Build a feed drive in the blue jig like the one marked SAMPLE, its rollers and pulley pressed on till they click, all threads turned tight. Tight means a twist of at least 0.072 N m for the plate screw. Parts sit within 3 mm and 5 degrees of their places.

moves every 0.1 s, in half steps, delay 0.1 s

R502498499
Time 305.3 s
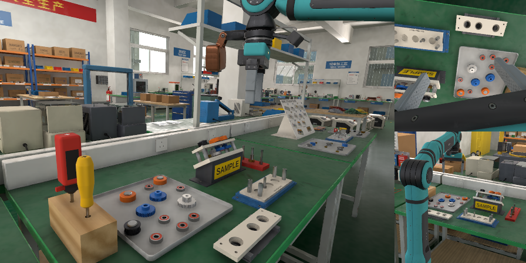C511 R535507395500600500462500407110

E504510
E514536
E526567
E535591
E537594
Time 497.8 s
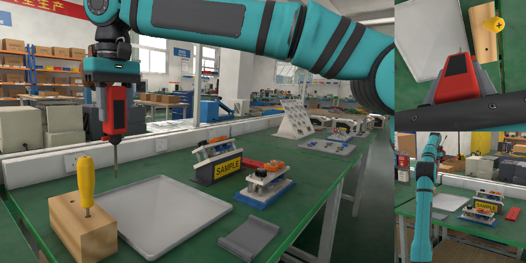C511 R461519385500600500431500428042

R622488550
R620490548
R619490550
R620492548
R620494548
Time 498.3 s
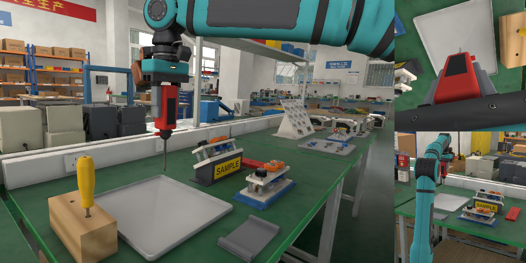C511 R489518397500600500431500427042

R620496548
R620498548
R619498550
R619500550
R619502550
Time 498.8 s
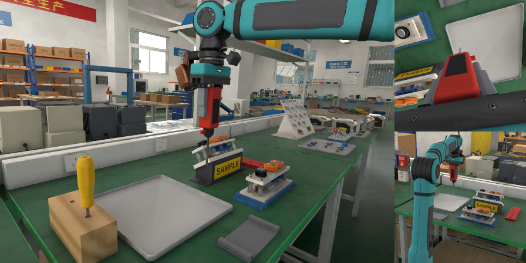C511 R514518407500600500431500428042

R619504547
R615506545
R606510542
R580516532
R549522520
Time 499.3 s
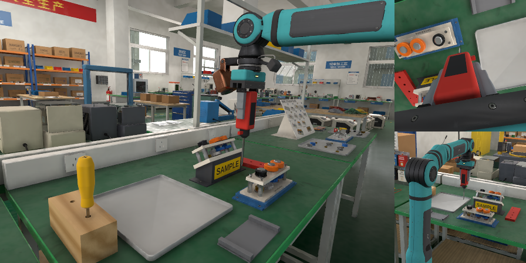C511 R541521419500600500431500428042

R521516508
hold
hold
hold
hold
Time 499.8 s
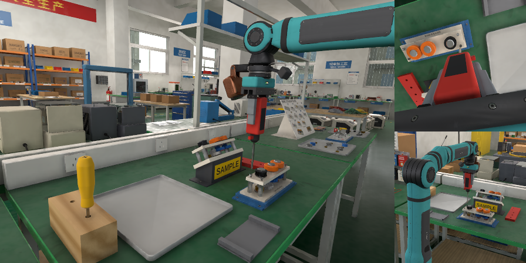C511 R544524420500600500431500428042

hold
R500496494
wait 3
R500508497
R500520497
R500522497
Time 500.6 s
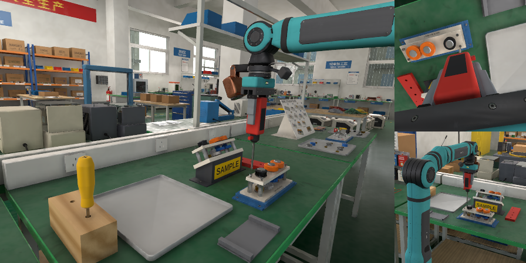C511 R544525420500600500431500428042

R500516497
R501510499
R501510499
R500510497
R500514497
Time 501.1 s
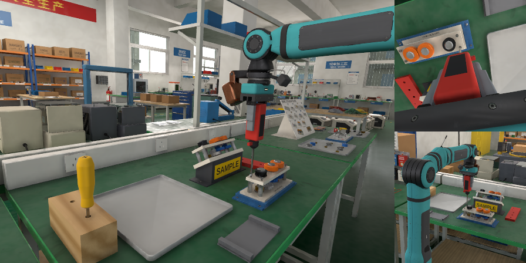C511 R543529419500600501431501428042

hold
hold
hold
R500514500
hold
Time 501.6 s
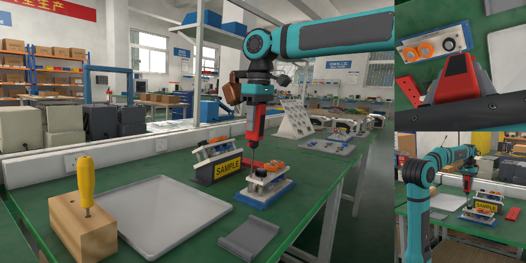C511 R543529419501600501431501427042

R501514499
hold
R501514499
hold
hold
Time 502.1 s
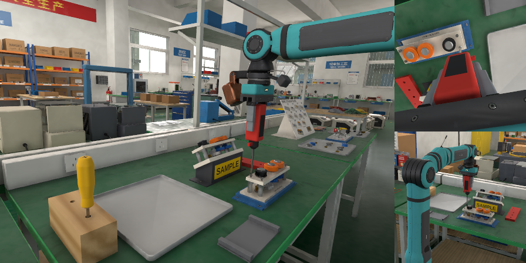C511 R543529419500600501431501427042

R500514497
hold
R501514499
R501514499
hold
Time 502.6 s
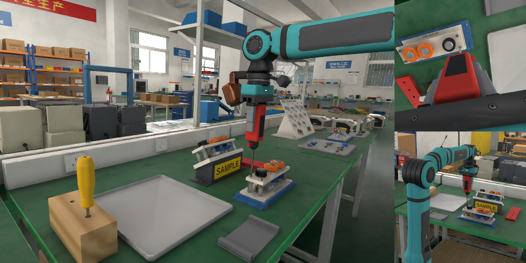C511 R543529419500600501431501427042

hold
hold
R501514499
hold
hold
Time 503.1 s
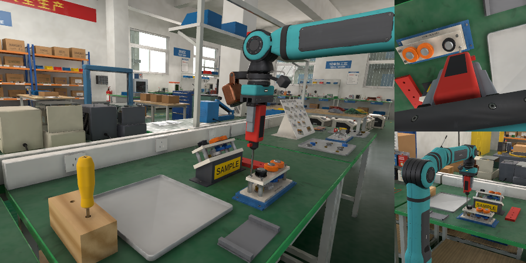C511 R543529419500600501431501427042

hold
hold
hold
R500514497
hold
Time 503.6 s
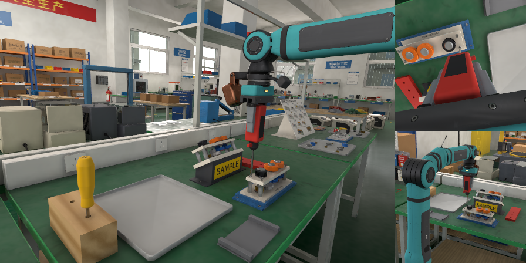C511 R543530419500600501431501427042

hold
hold
hold
R501512499
hold
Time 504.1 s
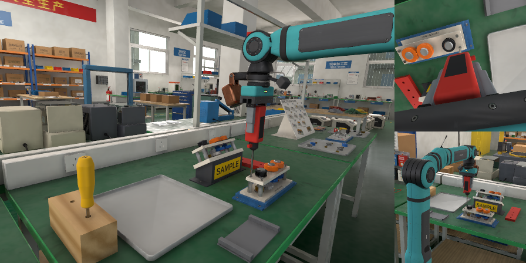C511 R543530419501600501432501427042

hold
hold
R501512499
hold
hold
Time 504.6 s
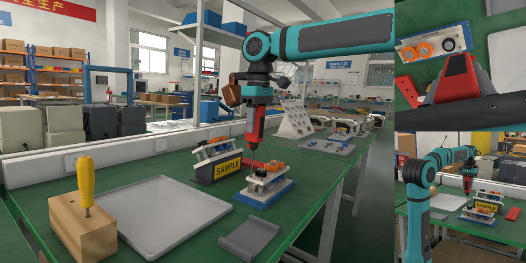C511 R543530419501600501433501426042

R501506499499504501500
R501502499499502501500
R501498499499498501500
R501494499499496501500
R501484499499496501500
R503474495
R512466487498504501500
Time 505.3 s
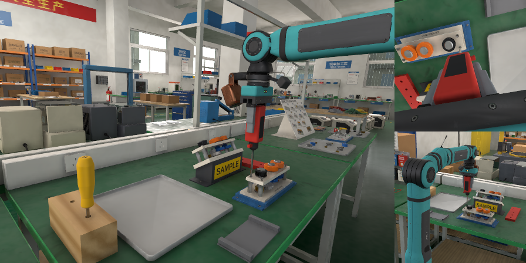C511 R543529420500600500434500425042

R524474479500510500500
R533486471
R537496469
R526504475
R514506486
